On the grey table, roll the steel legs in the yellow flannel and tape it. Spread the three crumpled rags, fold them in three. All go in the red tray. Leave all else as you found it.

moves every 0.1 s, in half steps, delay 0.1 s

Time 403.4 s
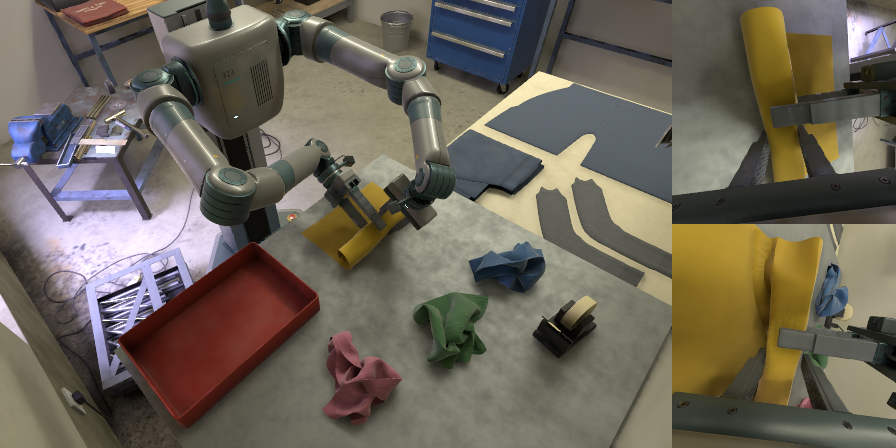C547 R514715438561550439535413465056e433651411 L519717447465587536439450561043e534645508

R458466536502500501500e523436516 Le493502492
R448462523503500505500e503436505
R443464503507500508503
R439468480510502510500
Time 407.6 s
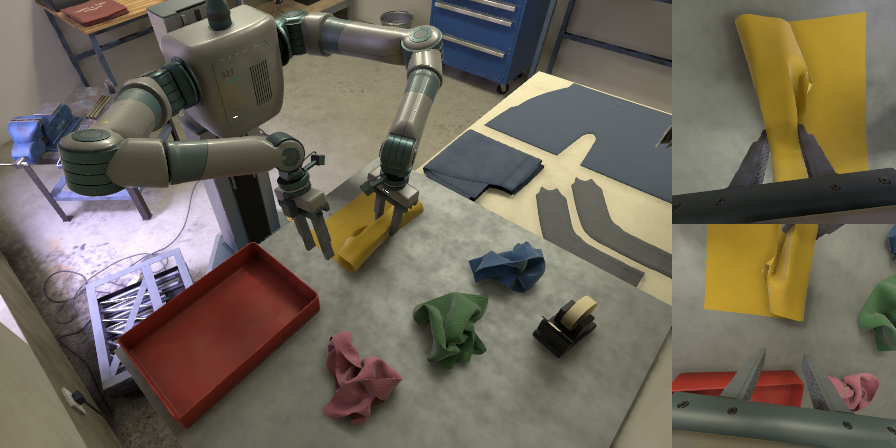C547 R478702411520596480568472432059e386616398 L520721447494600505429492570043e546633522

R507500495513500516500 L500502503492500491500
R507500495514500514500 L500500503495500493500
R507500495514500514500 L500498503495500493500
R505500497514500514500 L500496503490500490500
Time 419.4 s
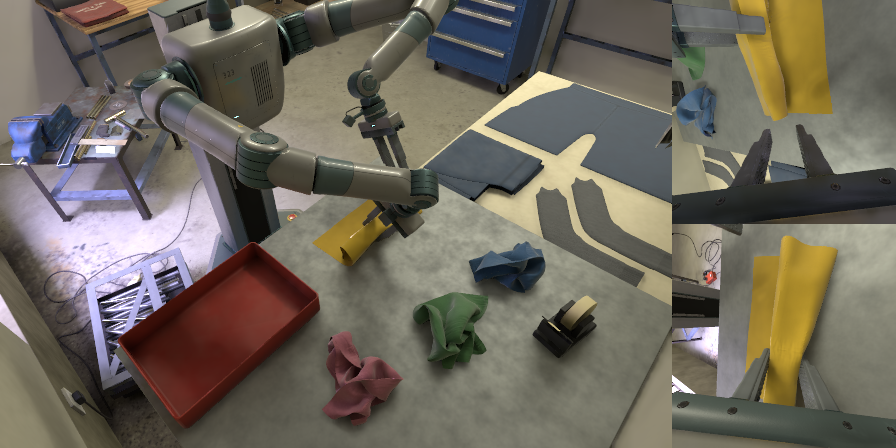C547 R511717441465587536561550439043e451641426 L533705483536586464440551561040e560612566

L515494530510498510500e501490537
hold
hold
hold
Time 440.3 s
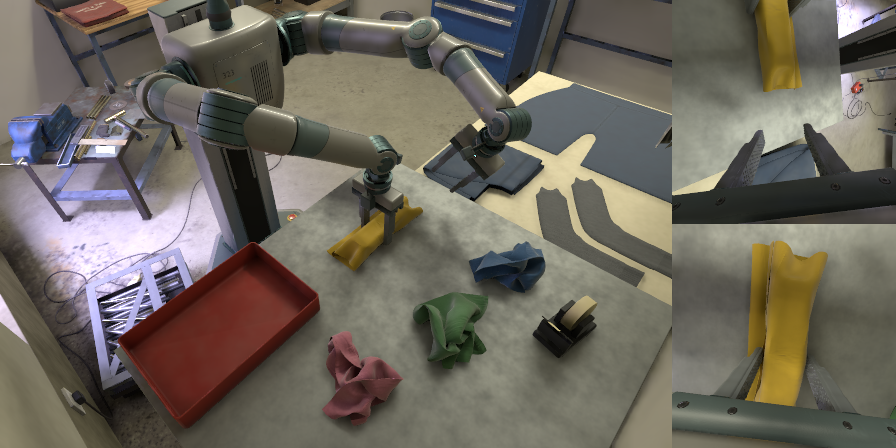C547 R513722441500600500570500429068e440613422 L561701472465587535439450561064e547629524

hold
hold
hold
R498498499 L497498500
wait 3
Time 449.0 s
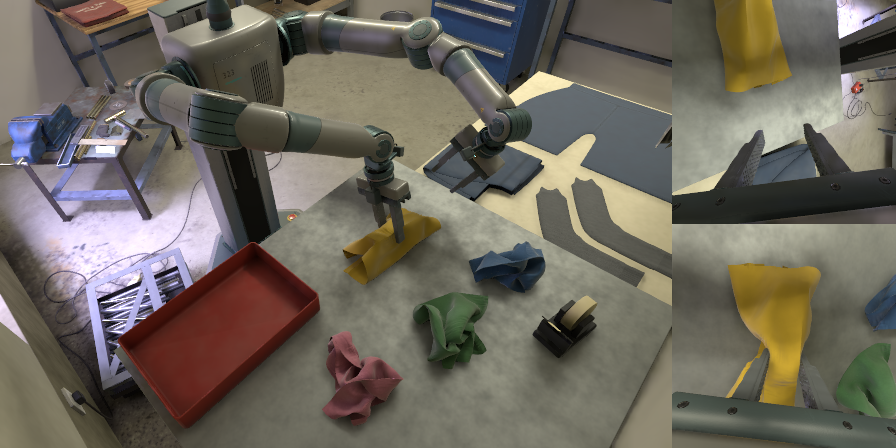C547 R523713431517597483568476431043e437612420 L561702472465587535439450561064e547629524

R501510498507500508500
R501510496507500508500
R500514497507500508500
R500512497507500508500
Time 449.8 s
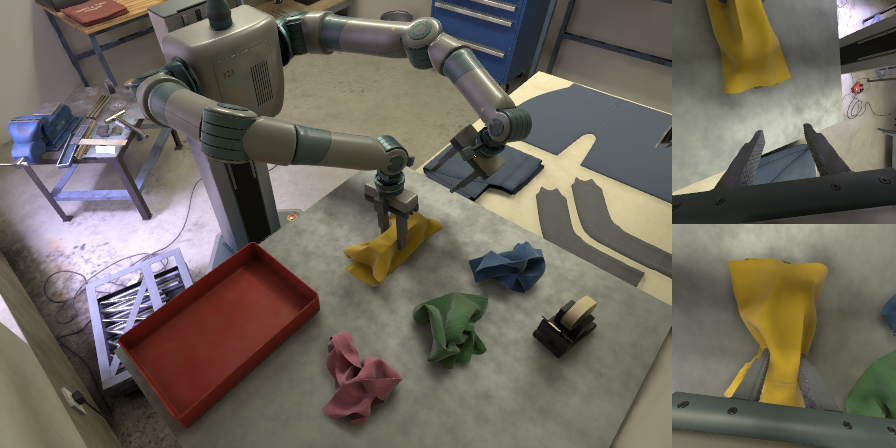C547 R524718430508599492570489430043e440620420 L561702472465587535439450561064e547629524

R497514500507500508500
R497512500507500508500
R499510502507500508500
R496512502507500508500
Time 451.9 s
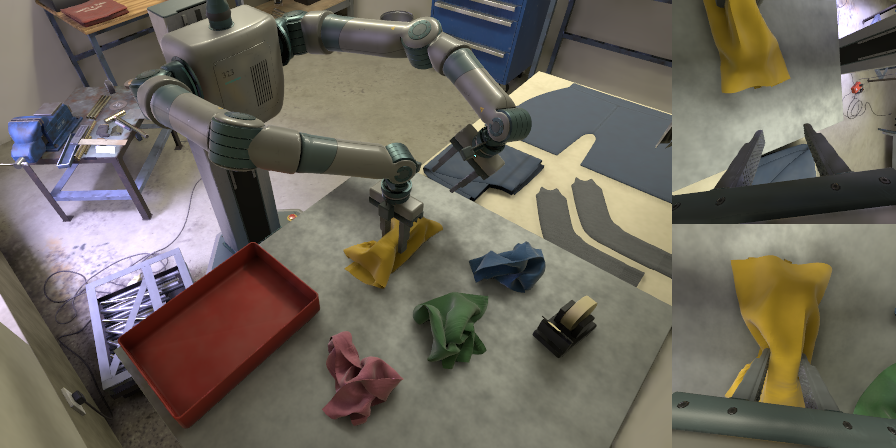C547 R524720430502600499570498429043e442625420 L561701472465587535439450561064e547629524

R497498500500500500500
hold
hold
hold
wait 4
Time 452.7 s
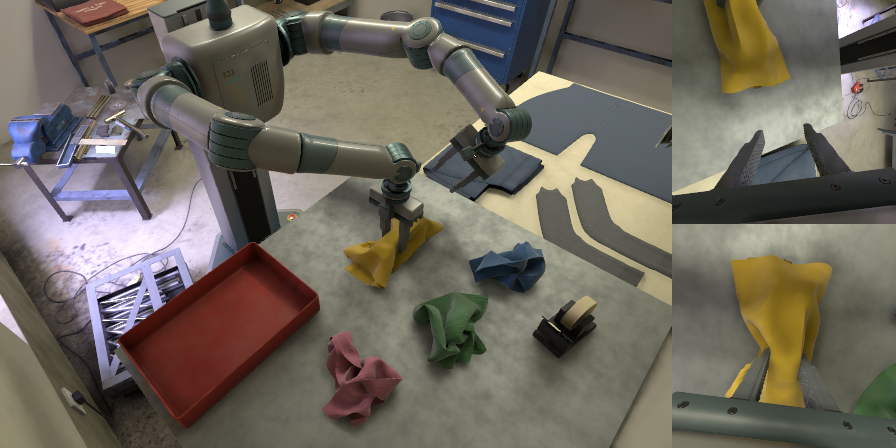C547 R524720430502600498570498429043e442625420 L561701472465587535439450561064e547629524

hold
R497498500500500500510
R497498500500500500508
hold
hold
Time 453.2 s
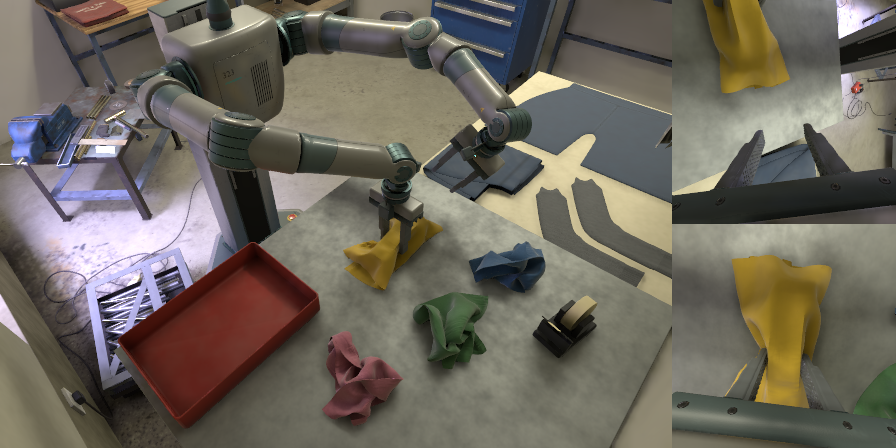C547 R524720430502600498570498429051e442625420 L561701472465587535439450561064e547629524

R499498502500500500509
hold
hold
hold
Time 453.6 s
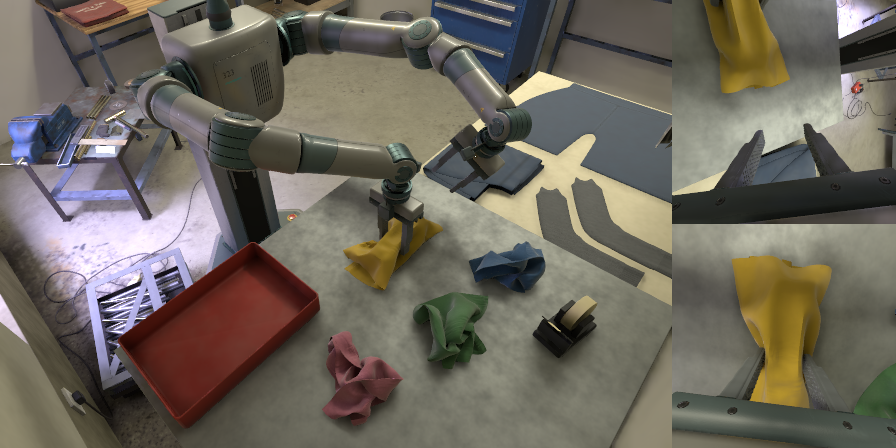C547 R524720430502600499570498429060e442625420 L561701472465587535439450561064e547629524

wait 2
R495490503503500503500
R495480503
R492460504503498503500
R489442501503498503500
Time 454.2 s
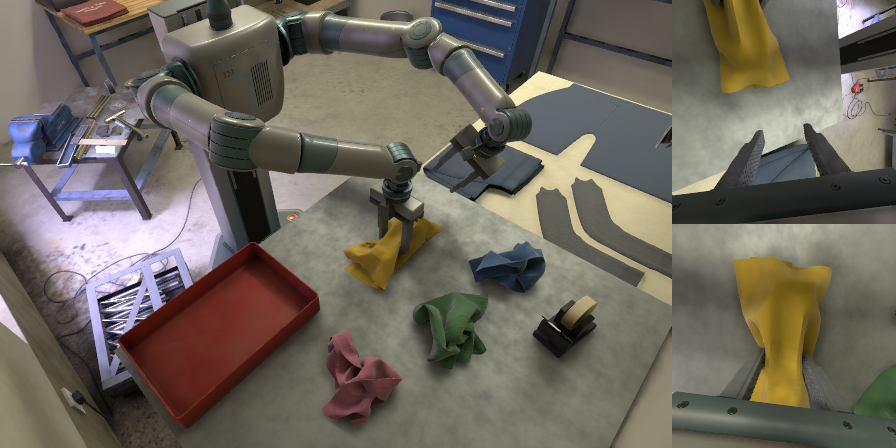C547 R524719430501600500570499429060e442624420 L561701472465587535439450561064e547629524

R481434498
R473434492500500503495
R462442487
R450450483502500501491
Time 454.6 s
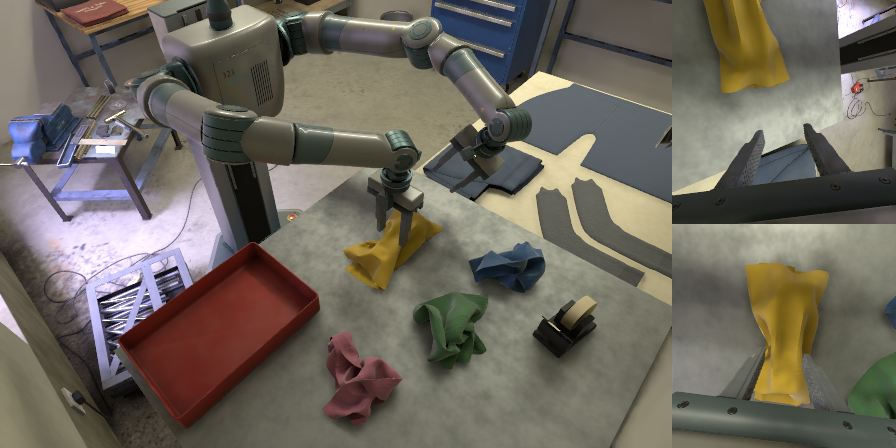C547 R521708429499600501571501430055e438618419 L561701472465587535439450561064e547629524

R441454481
R436458477502500501496
R434458477
R432460476500500500496e443470475
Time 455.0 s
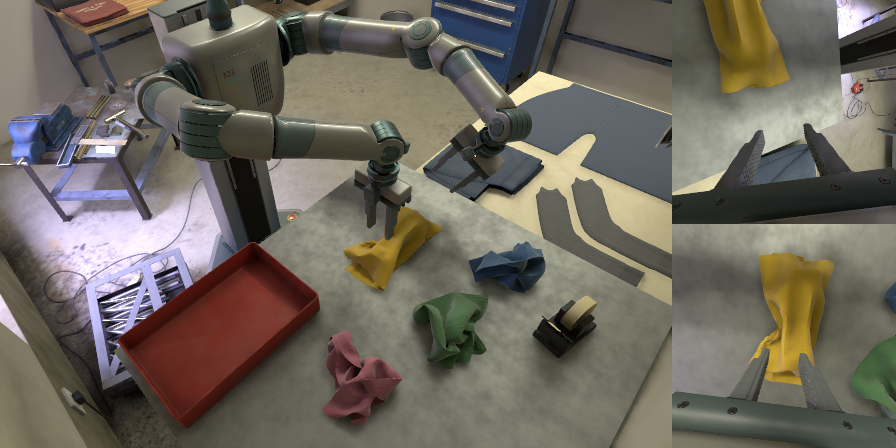C547 R513701427499600501571501430047e431613415 L561701472465587535439450561064e547629524

R432460476
R432460476500500500497
R437464480
R444468481
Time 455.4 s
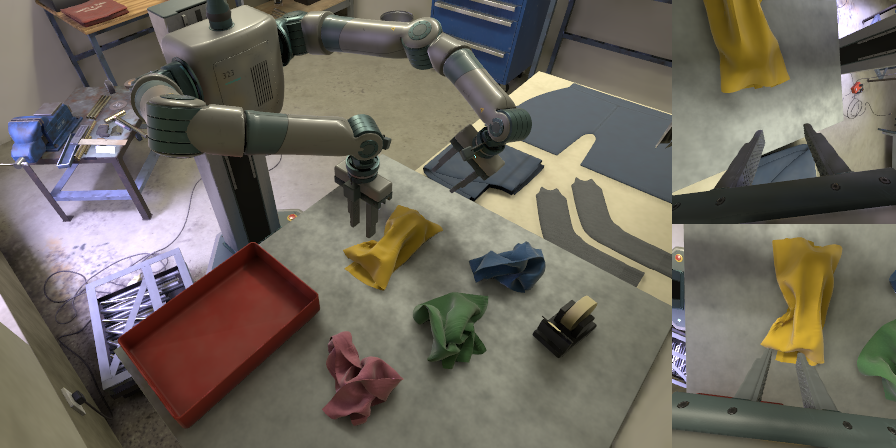C547 R502695423500600501571501430040e420608411 L561701472465587535439450561064e547629524

R456474485
R468480489
R480488497
hold
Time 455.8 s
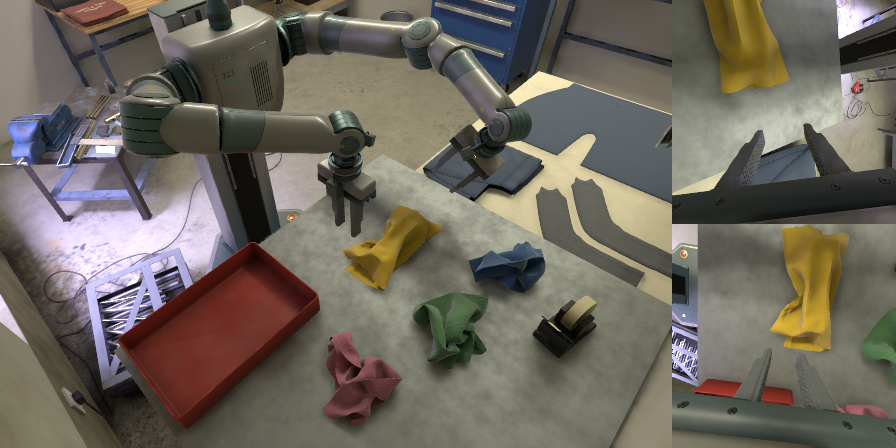C547 R494690419499600501571501430040e411605408 L561701472465587535439450561064e547629524

hold
R499498502
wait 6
R498506506 L486500502495500496497
R500514510 L474504500490500490500
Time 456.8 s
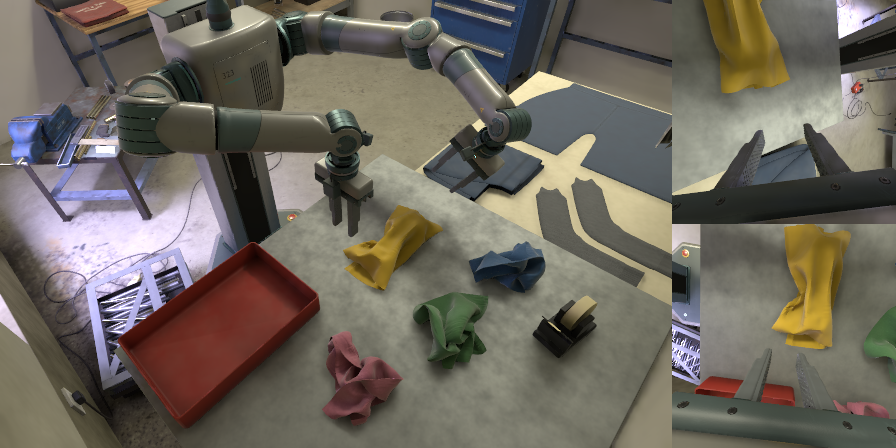C547 R493690419499600501571501430040e410605408 L561701472465587535439450561064e547629524

R500526516 L456508498484500482495
R503534518498500499503 L441512496478500477489
R502540520 L433512495473500473500
R502542520 L429512492470500473495
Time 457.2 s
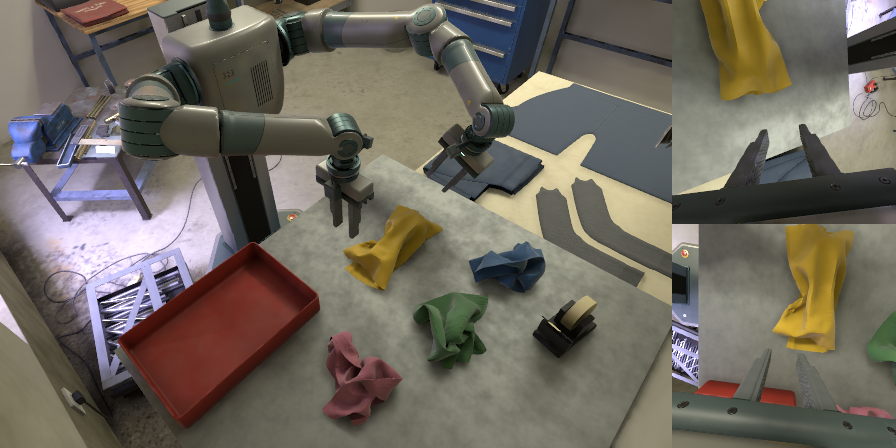C547 R493694421499600501571501430043e412606408 L555703471473592529435460565050e550622532

R502544520 L428512491470500473500
R502544520498502499500 L428512491472500475496
R503540518e520516503 L432510492475500477500e496456525
R502534517 L441508494478500480500e493460515
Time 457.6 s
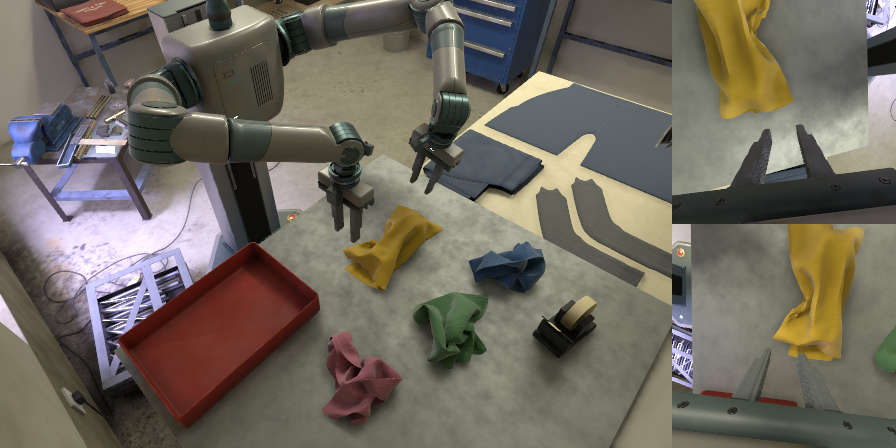C547 R494701424499600500571501429043e414610407 L544706470488598513431482570041e553613543

R502526514 L453504495483500483500e492470507
R500520510 L463504498487500487500e495482503
R499512507 Le497492500
L489500501497500497497
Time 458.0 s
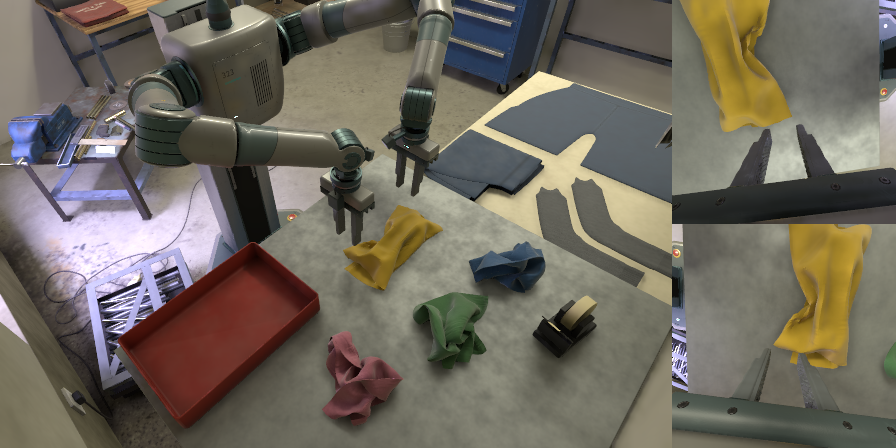C547 R495706426500600500570500429043e416611408 L535707469499600502429498571041e552607545

hold
hold
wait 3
R499506502 L498506499
R497516503500500500496 L498516496
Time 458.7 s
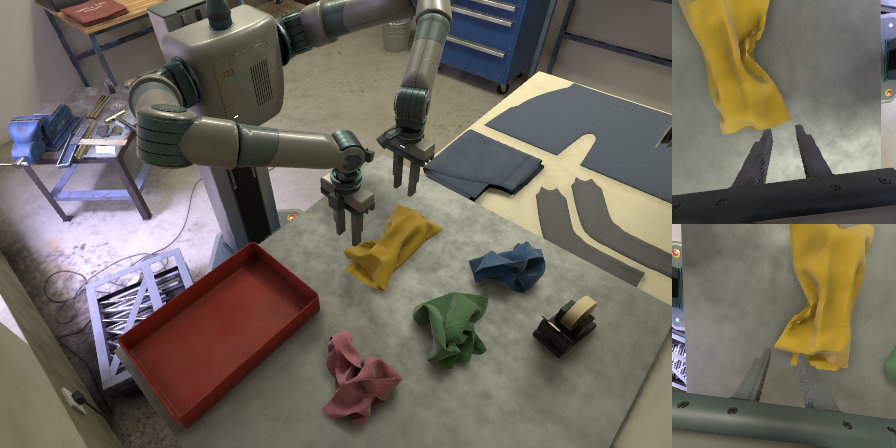C547 R495707427500600500570500429043e417611408 L534707469500600500429500571038e552606545

R497532503 L498532493
R496542505500500500497 L498542490
R498550506 L498550490498500499500
R498552506 L498552490
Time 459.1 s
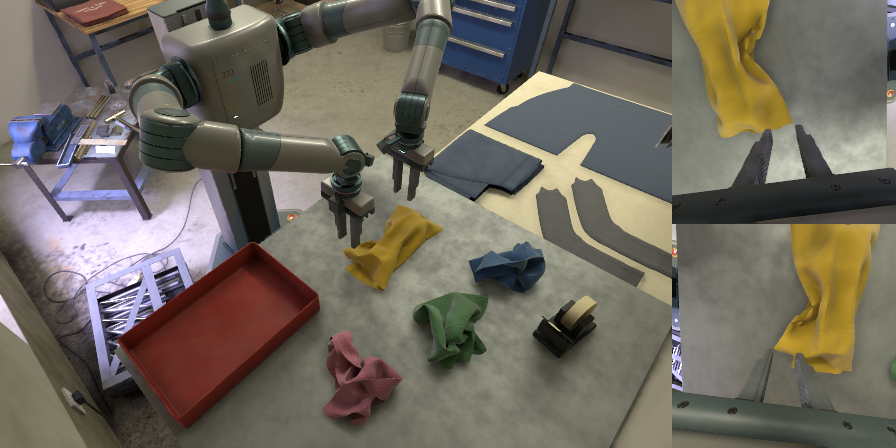C547 R495712427500600500570500429036e417614407 L534712468500600500429500571038e552609543

R498548506 L498548490
R496542505498498499496 L496542492500500500497
R497532503 L498532493
R499524504 L497524495
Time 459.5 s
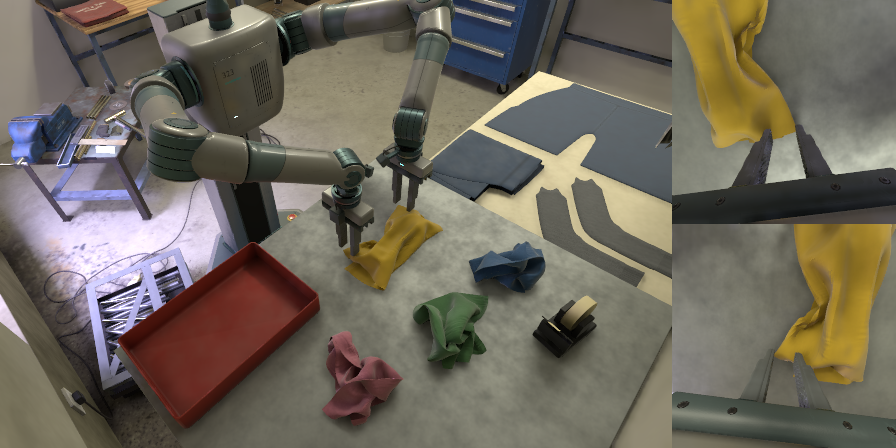C547 R494720428500600500570500429032e419619407 L534720466500600500429500571035e552614540

L498512499
hold
L499500502
hold
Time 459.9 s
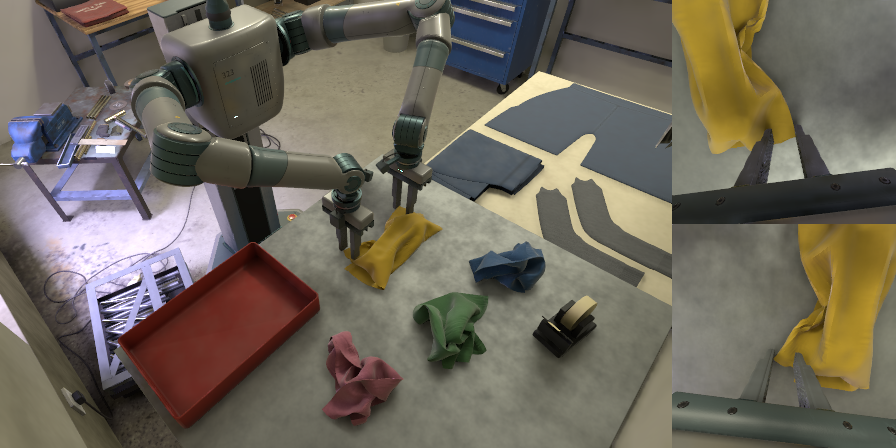C547 R495723428500600500571500429032e420620407 L534723465500600500429500571035e552616538

R497498500
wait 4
R499500502 L499500502
R499502502 L499502502
hold
hold
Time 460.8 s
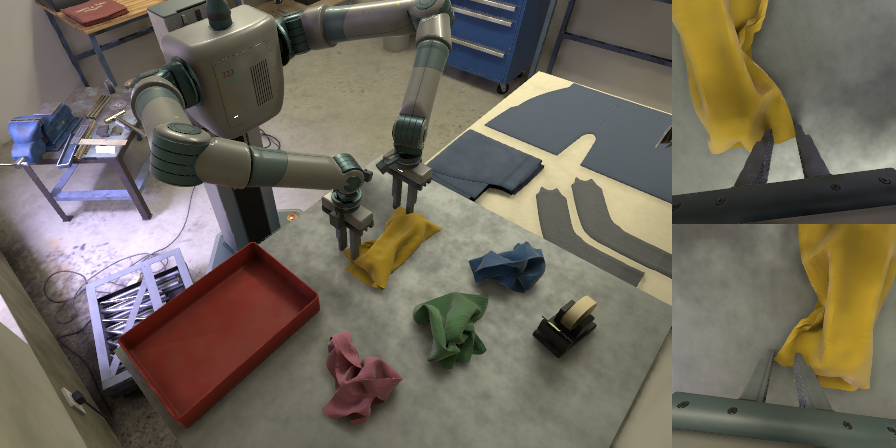C547 R494724428500600500571500429032e420621406 L534724465500600500429500571035e552616538

R499500502 L499500502
R499502502500500500494 L499500502498500499494
L499502502
hold
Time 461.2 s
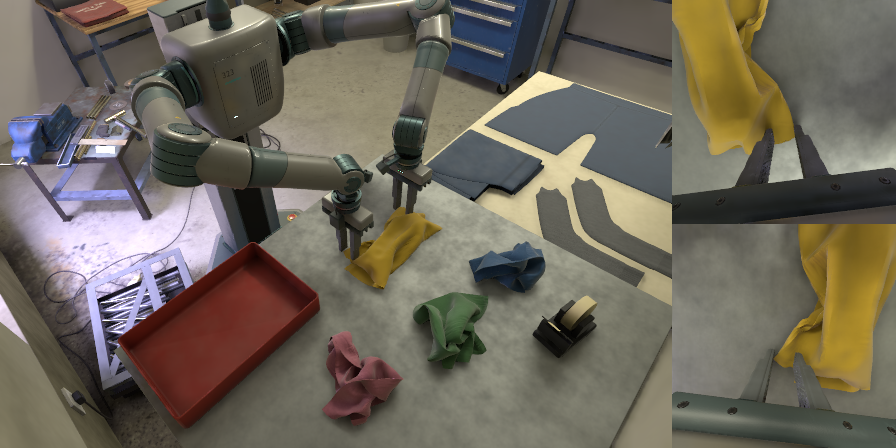C547 R494724428500600500571500429026e420621407 L534724465500600500429500571029e552617538

R499500502
R499502502500500500495 L499500502500500500495
R499504502 L499502502
hold
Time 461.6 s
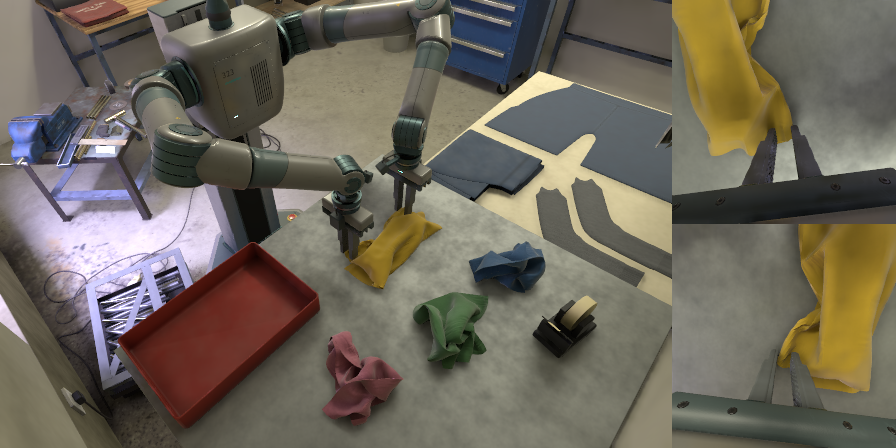C547 R495724428500600500571500429021e420621406 L534724465501600499429501571024e552617538

R497504500
R497504500500500500495 L499502502500500500493
hold
hold
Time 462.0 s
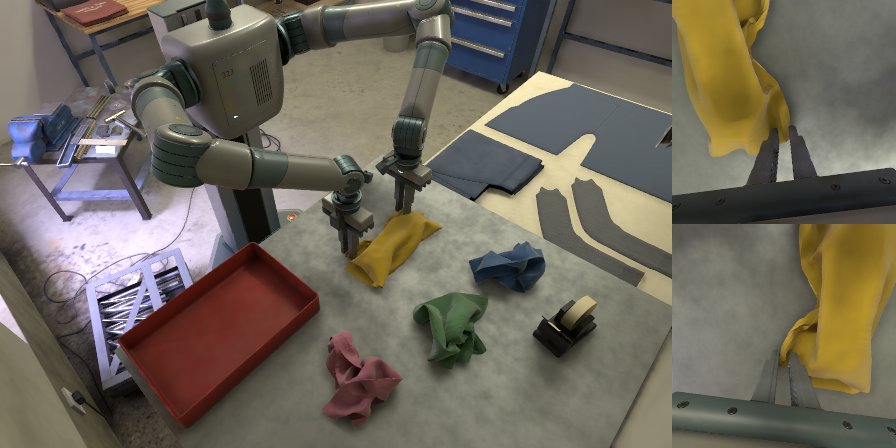C547 R495725428500600499571499429016e420621406 L534725465501600499429501571017e552617538

L499504502
R497502503502500501494 L499504502500500500494
L499502502
R499504502500500500497 L497502503502500501496
hold
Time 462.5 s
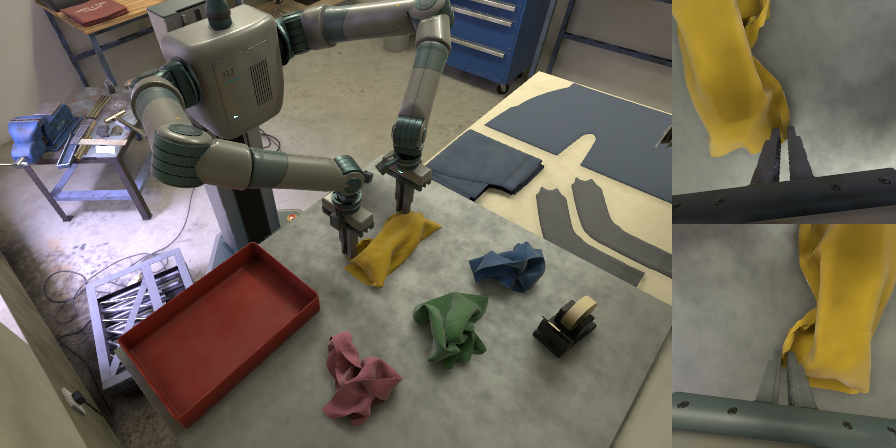C547 R495725428500600500571500429007e420621406 L534725465501600499429501571005e552617538

L499502502500500500495
hold
R497502500 L499504502
hold
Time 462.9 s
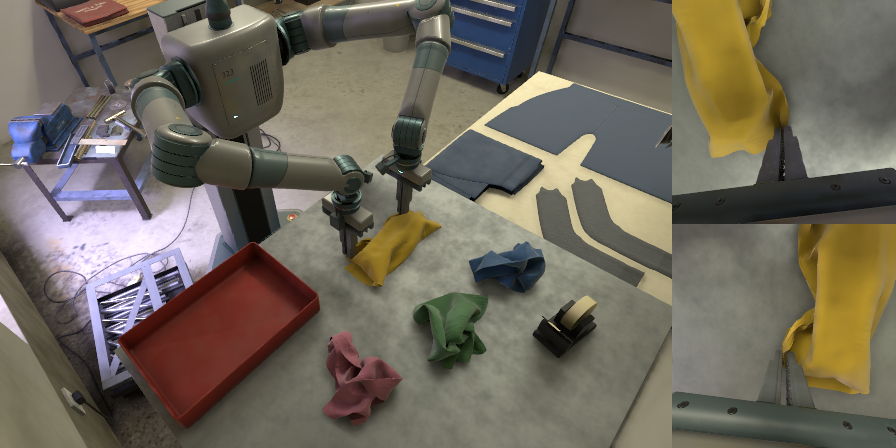C547 R495725428500600499571499429007e420621406 L534725465501600499429501571003e552617538

L499502502
R499504502
hold
hold
hold
R497502500
hold
R497504500 L499504502
hold
L499502502
hold
hold
R497502500
L499504502
hold
R499504502 L499502502
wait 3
L499504502
hold
R497502500
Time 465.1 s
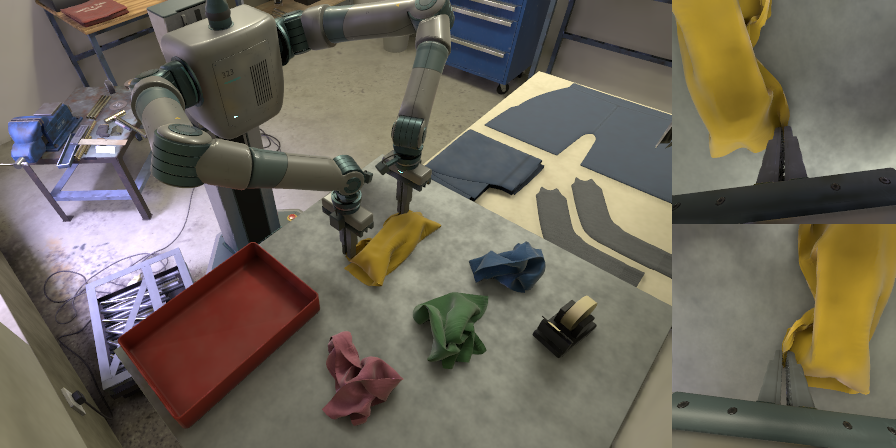C547 R495725428500600499571499429007e420621406 L534725465501600499429501571003e552617538

L499502502
R497504500
hold
hold
hold
L499504502
hold
hold
L499502502
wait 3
L499504502
R499502502
L499502502
R499504502
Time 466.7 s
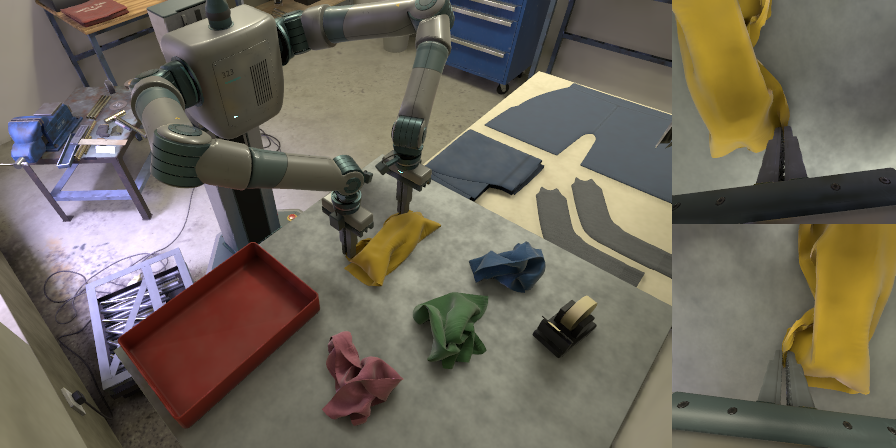C547 R495725428500600499571499429007e420621406 L534725465501600499429501571003e552617538

hold
hold
L499504502
hold
hold
L499502502
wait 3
R497502500 L499504502
hold
R497504500 L499502502
hold
hold
R499500502 L499498502
R499496502 L499496502
L499494502
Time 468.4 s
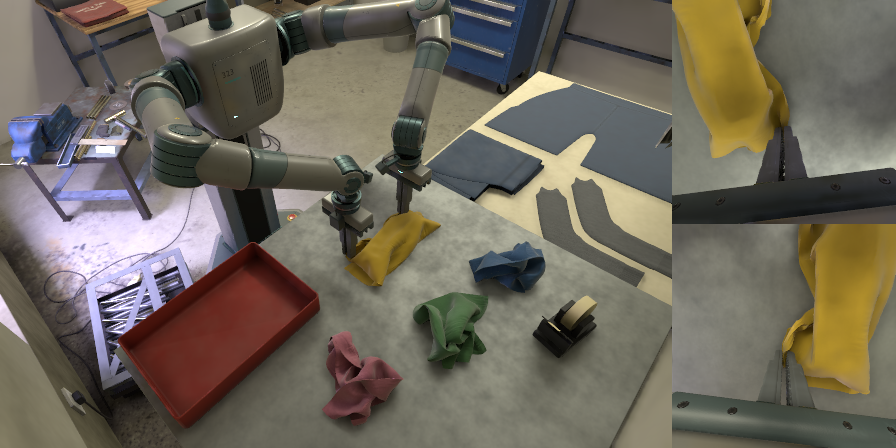C547 R495725428500600500571499429007e420621406 L534725465501600499429501571003e552617538

hold
hold
hold
hold
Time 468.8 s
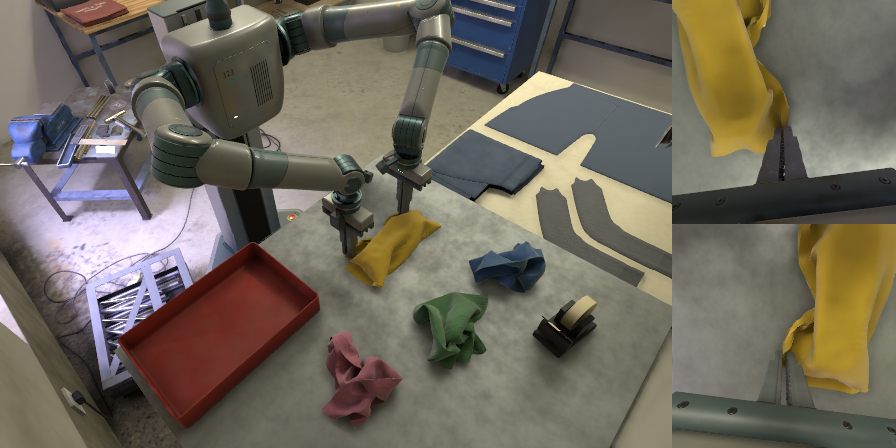C547 R495724428500600500571500429007e420621406 L534724465501600500429501571003e552617539

hold
hold
L499500502
L500500500
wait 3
R493496505 L495496506
R488494508 L491496511
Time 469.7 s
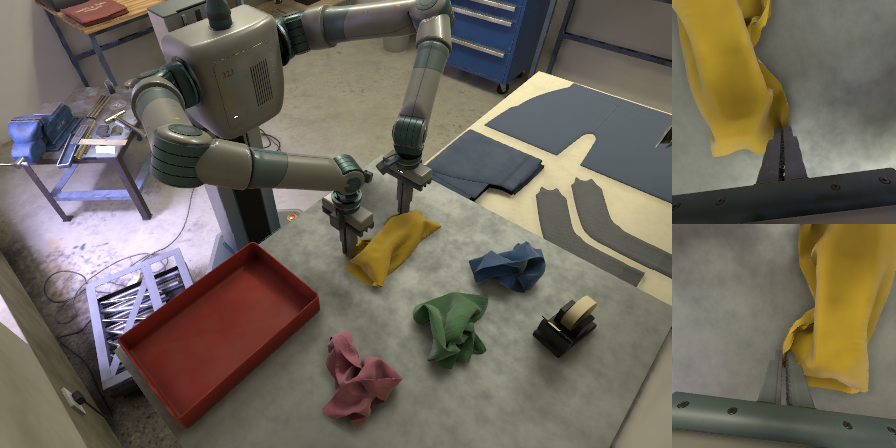C547 R494724428500600500571500429007e420621406 L534724465501600500429501571003e552617539

R482492513 L486492517
R476490517 L481490523502500501500
R473490517502502501500 L480488525
R472488519 L479490527
